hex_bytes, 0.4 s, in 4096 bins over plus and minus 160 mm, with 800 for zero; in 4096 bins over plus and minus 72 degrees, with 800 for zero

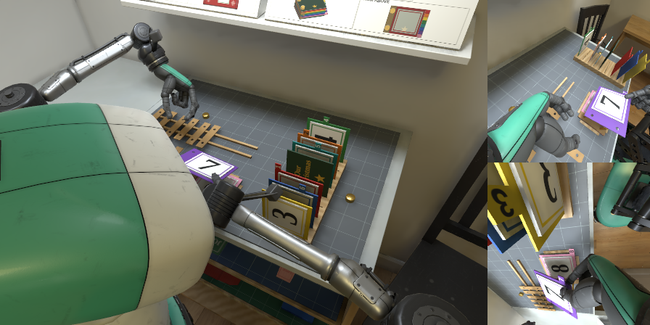R -101 563 498, -26 15 95, -5 98 -17, 0, tips 18 39 124, 16 54 125, 7 45 63, -10 43 56, -22 41 51. L -205 518 700, -8 70 -71, -87 -40 -30, 34, tips 15 -22 124, 24 -71 125, 6 -71 125, -10 -41 66, -22 -39 59. Base. Camera 667, -4 71 70, 100 6 0

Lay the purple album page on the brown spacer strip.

800800800800800800FFF7F08098048008008008008008008008008008008008007A884B88783D6D3958A5D800800800800800800800800800800800800800800800800800800
